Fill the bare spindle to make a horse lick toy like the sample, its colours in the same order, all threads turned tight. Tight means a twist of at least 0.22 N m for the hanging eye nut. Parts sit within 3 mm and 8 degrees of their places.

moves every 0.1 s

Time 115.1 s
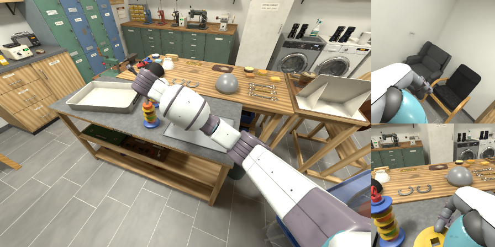C545 R456606413460582541571499570017t525531634i525583635m509555582e552606323 L370517332449551569580500560119t521514652i530370654m506370654e363454225 E498545

R487502499
Rm500500501
R501500500
hold
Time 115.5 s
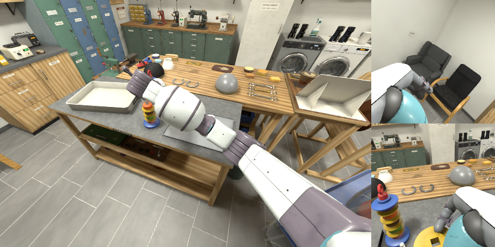C545 R452606413459582541571499571017t525531634i525583635m509555583e549606323 L370517332449551569580500560119t521514652i530370654m506370654e362454225 E498545

R499500501
R492500506
R485500513501501501500
R479500518503501501500
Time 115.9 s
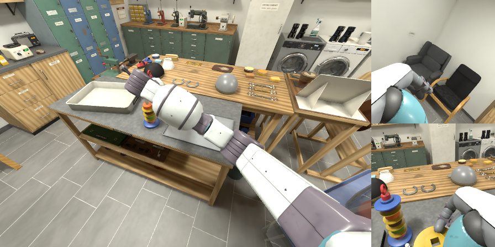C545 R449606416459581542571500570017t525531634i525583635m509555583e546605323 L370517332449551569580500560119t521514652i530370654m506370654e362454225 E498545

R478501519503501501500
R481500516503501501500t500503499m500500499
R485500513502501502500t500504498i501496498m500500498
R490501509i501495498m500501497
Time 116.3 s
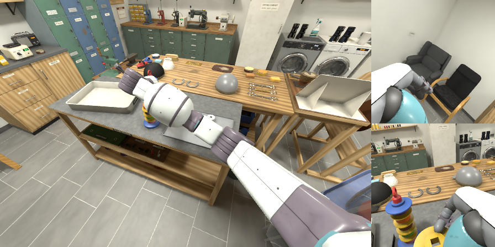C545 R441607423458579545572499569017t525531634i526583635m509555582e538602324 L370517332449551569580500560119t521514652i530370654m506370654e362454225 E498545

R493503506t500505498m500501497e495496502
R497507503t500504498
R499510501t499502499i500497499
R500513500m500499501
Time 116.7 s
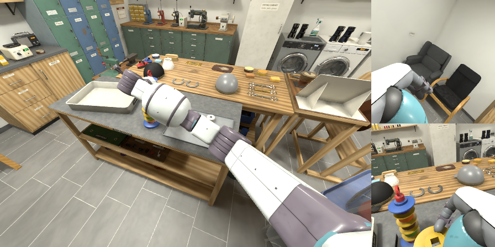C545 R439608425458579545572499569018t525532633i526584635m509556579e536602324 L370517332449551569580500560119t521514652i530370654m506370654e362454225 E498545

R500512500m500499502
R500511500m500499503
R500513500
R501519500
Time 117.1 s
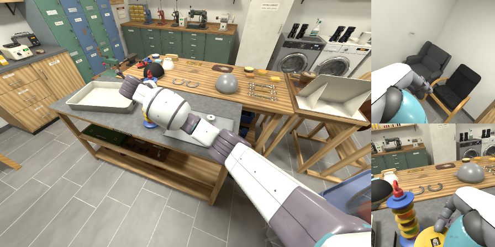C545 R439614425458579545572499569017t525532633i525584635m509555582e536605323 L370517332449551569580500560119t521514652i530370654m506370654e362454225 E498545

R501524500e503508495
R500524500e503507496
R500521500
R500517499
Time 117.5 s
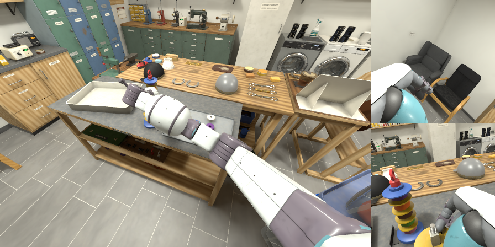C545 R439624425458579545572499569017t525532633i525584635m509555582e537608321 L370517332449551569580500560119t521514652i530370654m506370654e362454225 E498545

R500510500
R500504500
hold
hold
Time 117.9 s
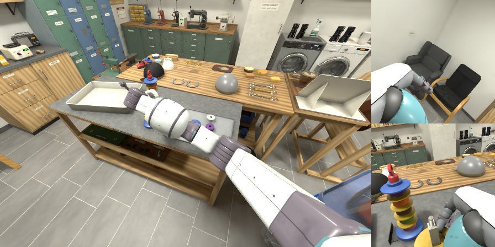C545 R439627425458579545572499569017t525532633i525584635m509555582e537609320 L370517332449551569580500560119t521514652i530370654m506370654e362454225 E498545

hold
Rt500501499i500498499
R501499500t499500500i500499500
R501498499t500499500i500501500
R502497498
R504492495t500498500i500502500
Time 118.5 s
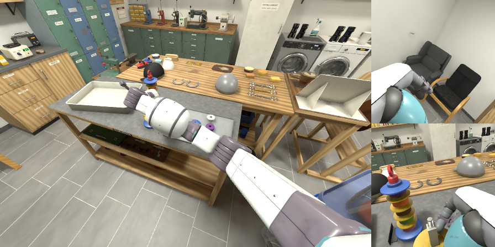C545 R440626424458579545572499569018t525531633i525584635m509555582e537609320 L370517332449551569580500560119t521513652i530370654m506370654e362454225 E498545

R507488493t500496500i499504500m500500504
R508485492t500495500i499506500m500500507
R507487492m500500507
R504492496m500500506
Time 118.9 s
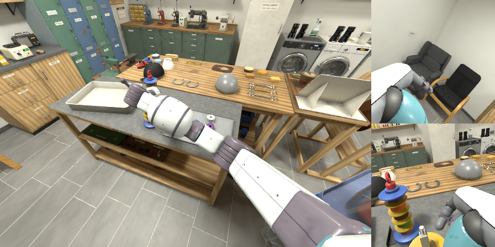C545 R443621421458578546572499569026t524526633i525590636m509554588e540610320 L370517332449551569580500560119t521514652i530370654m506370654e362454225 E498545

Re503497502
Rm500500503
R500500500
hold
Rt500498504i499504506
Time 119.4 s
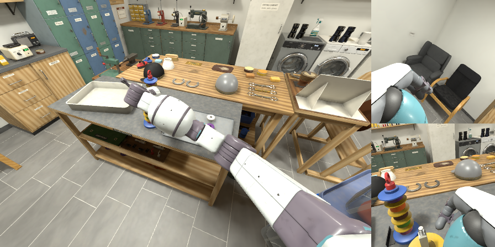C545 R443620421458579545572499569026t524526633i525591636m509554593e541609320 L370517332449551569580500560119t521513652i530370654m506370654e362454225 E498545

Rt500488515i497516516
Rt500476519i497530517
Rt499467514i499529511
Rt497473504i500521501
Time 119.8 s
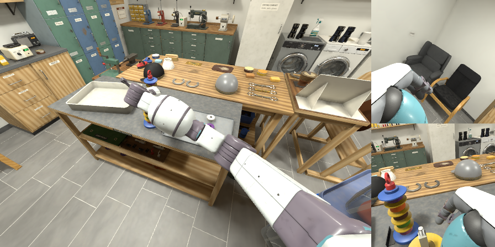C545 R443620421458579545572499569065t524502653i521620654m509554593e541609320 L370517332449551569580500560119t521513652i530370654m506370654e362454225 E498545

hold
Rt498494498
hold
hold
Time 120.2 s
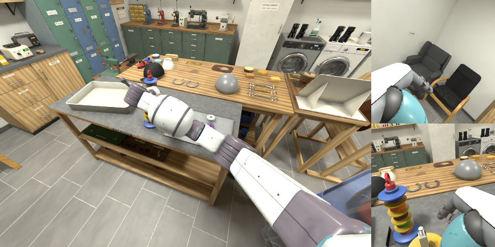C545 R443620421458579545572499569084t521487652i521629653m509554593e541609320 L370517332449551569580500560119t521514652i530370654m506370654e362454225 E498545

R505491495t500509502i500490502
R512482489t500513502i500486502
R525482485t500515501i500485501
R537489484t500511500i500494500e536506497
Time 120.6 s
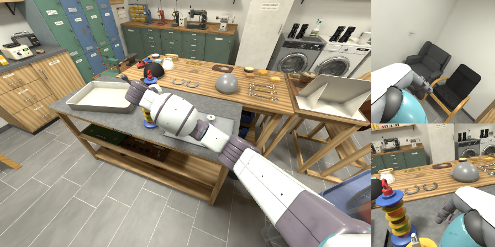C545 R448614417458578546572498569066t522499653i522616655m509554593e547610320 L370517332449551569580500560119t521513652i530370654m506370654e362454225 E498545

R547503488t500503500i500496500e545510492
R552515492500500500500t500502500i500498500e549514486
R553523494e550517482
R553523494500500501500t500502500e550515480
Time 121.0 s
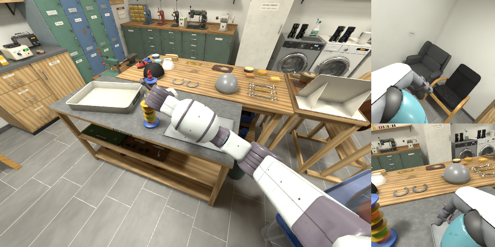C545 R469619413458578546572498569059t521504653i522612654m509554593e566615315 L370517332449551569580500559119t521514652i530370654m506370654e362454225 E498545

R552522493e549512478
R552521493e548509476
R553522493e547507475
R553522494500501501500e546506474
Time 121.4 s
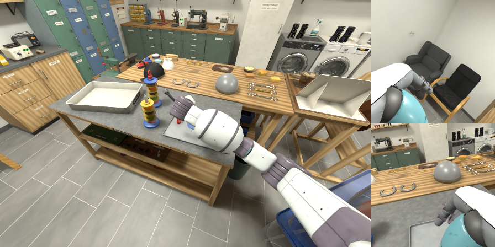C545 R492628409457578546572499569058t522504653i522611654m509554593e587620305 L370517332449551569580500559119t521513652i530370654m506370654e362454225 E498545

R552522494e545504473
R552522494e544501472
R552521494e544498471
R552522493500500501500e542497469
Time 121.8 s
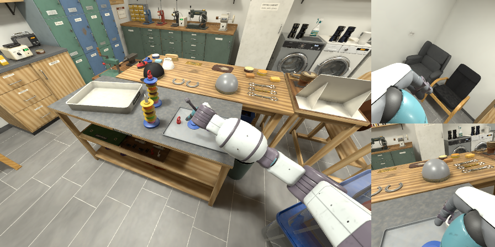C545 R514637406457577547573499568058t522504653i522611654m509554593e606620292 L370517332449551569580500559119t521513652i530370654m506370654e362454225 E498545

R552522493e541495469
R552521493501500501500e539492469
R551521493e536491470
R547519494e532490473
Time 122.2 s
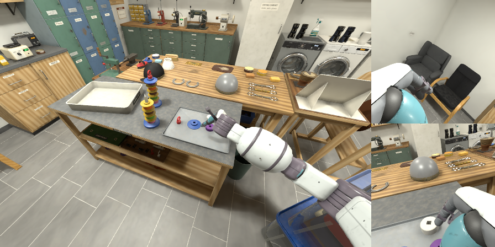C545 R537646403456576548573499568058t522504653i522611654m509554593e623618279 L370517332449551569580500559119t521513652i530370654m506370654e362454225 E498545

R537515495e524491480
R525510497e516494486
R512506499500501500500e507497493
R504502500
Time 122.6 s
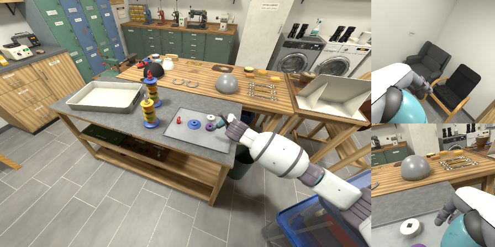C545 R548651402456576548573500568058t522504653i522611654m509554593e630615272 L370517332449551569580500560119t521513652i530370654m506370654e362454225 E498545

hold
R499501500500500500500
hold
hold
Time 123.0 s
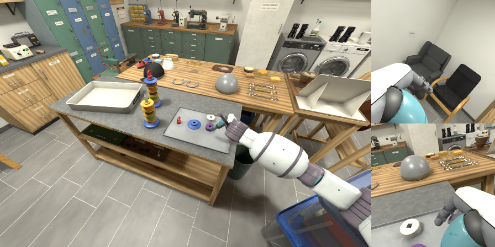C545 R548651402456576548573499568058t522504653i522611654m509554593e630615272 L370517332449551569580500560119t521514652i530370654m506370654e362454225 E498545

R496505505
R491511510
R487515513
R487516515
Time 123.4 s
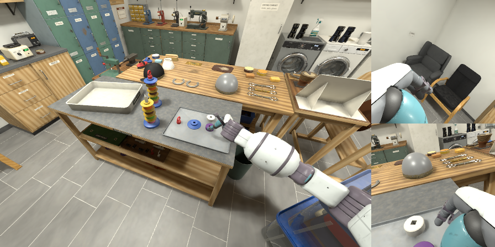C545 R544656406456576548573500568058t522504653i522611654m509554593e626618275 L370517332449551569580500560119t521514652i530370654m506370654e362454225 E498545

R489516513
R491514510
R495513506
R496514503e494504502
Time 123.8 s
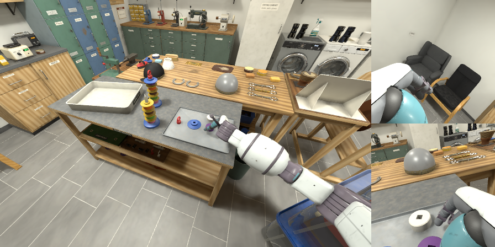C545 R541662410456576548573500568058t522504653i522611654m509554593e620621277 L370517332449551569580500560119t521514652i530370654m506370654e362454225 E498545

R498514502e497503501
R499512502
hold
R499502500
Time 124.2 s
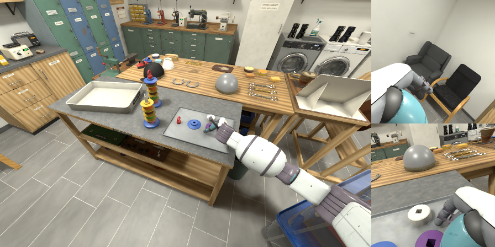C545 R541666410456576548574499568058t522504653i522611654m509554593e619622277 L370517331449551569580500560119t521514652i530370654m506370654e362454225 E498545

R500500500
hold
Rt500502500i500497500
R500500500t500505500i500494500
Ri500494500
Rt500505500i500494500
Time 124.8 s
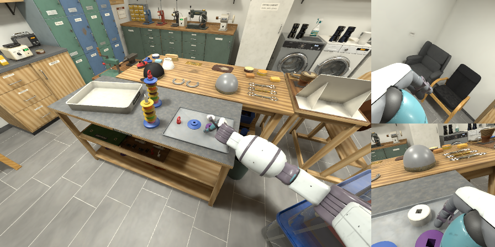C545 R541666410456576548574499568053t522507653i522607654m509554593e618623277 L370517331449551569580500560119t521514652i530370654m506370654e362454225 E498545

Rt500504500i500494500
Rt500504500i500494500
Rt500504500i500495500
Rt500504500i500495500
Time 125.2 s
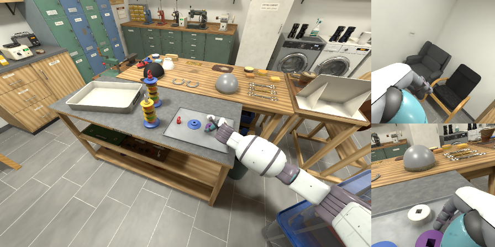C545 R541666410456576548574499568044t522513653i522599654m509554593e618623277 L370517331449551569580500560119t521514652i530370654m506370654e362454225 E498545

Rt500504500i500495500
Rt500504500i500495500
Rt500504500i500495500
Rt500504500i500496500
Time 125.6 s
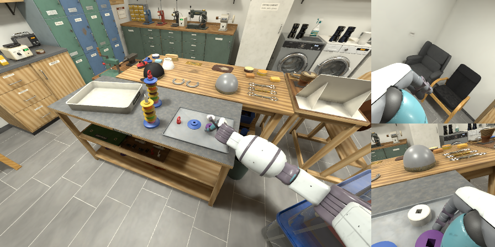C545 R541666410456576548574499568036t522517653i522593654m509554593e618623277 L370517331449551569580500560119t521514652i530370654m506370654e362454225 E498545

Rt500504500i501496500
Rt500504500i500496500m500500499
Rt501509499i501491499m500500496
Rt501514498i502487498
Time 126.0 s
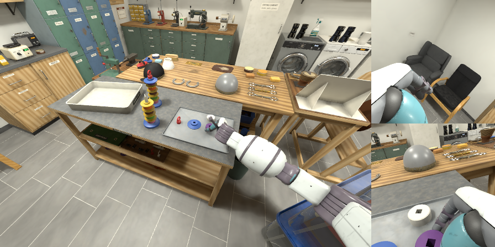C545 R541666410456576548574499568034t521518653i522592655m509555592e618623277 L370517331449551569580500560119t521514652i530370654m506370654e362454225 E498545

Ri502487498m500500496
Rt501515498i502485497m500500496
Rm500500496
Rm500500496
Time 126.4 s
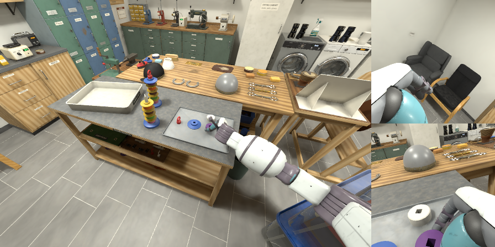C545 R541666410456576548574499568033t521519653i522591654m509555586e618623277 L370517331449551569580500560119t521514652i530370654m506370654e362454225 E498545

Rm500500496
hold
Rt501515498m500500496
hold
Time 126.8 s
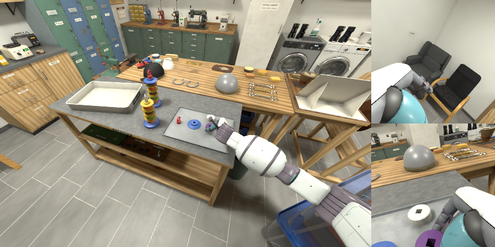C545 R541666410456576548574500568033t521519653i522591654m509555582e618623277 L370517331449551569580500560119t521514652i530370654m506370654e362454225 E498545

hold
Rm500501498
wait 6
R500489500
R499477500
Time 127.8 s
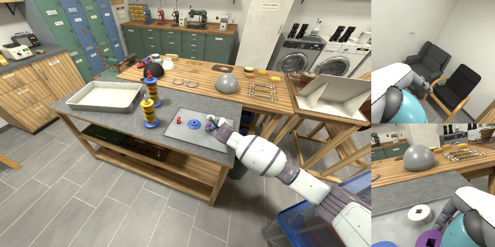C545 R541665410456576548574500568034t521519653i522591654m509556578e619622277 L370517331449551569580500560119t521514652i530370654m506370654e362454225 E498545

R495469500e503490508
R488469499e500491511
R475471499500498500500e492496514
R464476499500496500500e485501517
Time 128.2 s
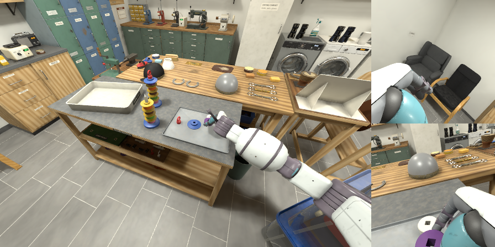C545 R535652410456576548573499568034t521519653i522591654m509556578e618620282 L370517332449551569580500560119t521514652i530370654m506370654e362454225 E498545

R455477500500495500500e479501520
R452475501500494500500e476500523
R451473502500494500500e474499524
R452474503499494500500e473498525
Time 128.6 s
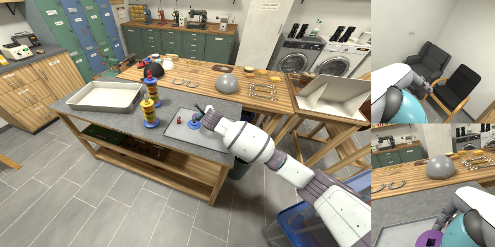C545 R515642410452576544567499574034t521519653i522591654m509556578e608620291 L370517332449551569580500560119t521514652i530370654m506370654e362454225 E498545

R453470505500493500500e474494526
R455470506500491500500e475490526
R456470508500490500500e477488526
R457467510500489500500e477485526
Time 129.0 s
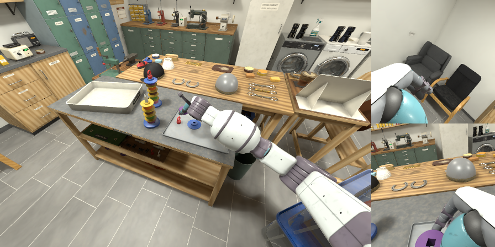C545 R495629413447576538558499582034t521519653i522591654m509556578e597616303 L370517332449551569580500560119t521514652i530370654m506370654e362454225 E498545

R458466511500488500500e477483526
R459465512500488501500e477480526
R459467511500489501500e475480526
R458468511500489500500e473480525
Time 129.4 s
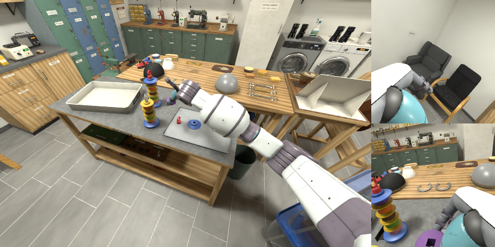C545 R477615418441576528543500590034t521519653i522591654m509556578e587608314 L370517332449551569580500560119t521514652i530370654m506370654e362454225 E498545

R458471509500489500500e472481523
R459474507500490500500e473482519
R467483503500493500500e478488513
R477490500500496501500e484493508
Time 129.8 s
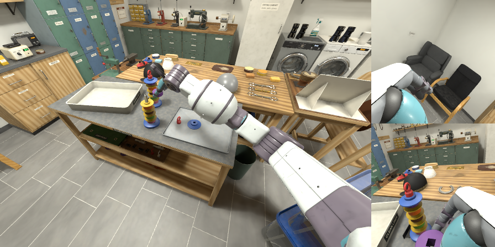C545 R461605421438576520530500595034t521519653i522591654m509556578e576600323 L370517332449551569580500560119t521514652i530370654m506370654e362454225 E498545

R489498499500498501500
hold
hold
Rt502515498
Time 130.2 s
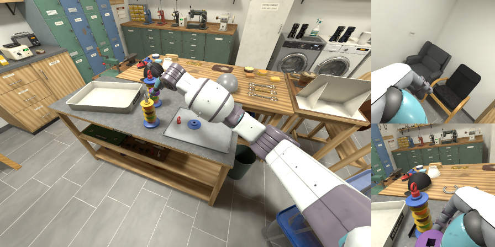C545 R456603421437576518528500596034t521519653i522591654m509556578e574600323 L370517332449551569580500560119t521514652i530370654m506370654e362454225 E498545

R498500500
R489500502
R480500505500501500500
R473500507
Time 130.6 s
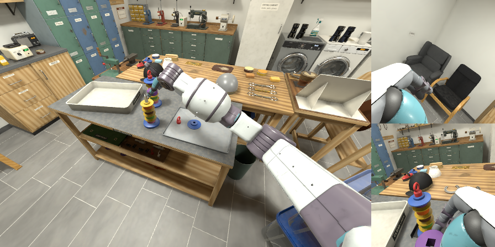C545 R452603422437576518528500596034t522519653i522591654m509556578e569600324 L370517332449551569580500560119t521514652i530370654m506370654e362454225 E498545

R472501508
R477501506500501500500
R484501504e486496504
R492503502
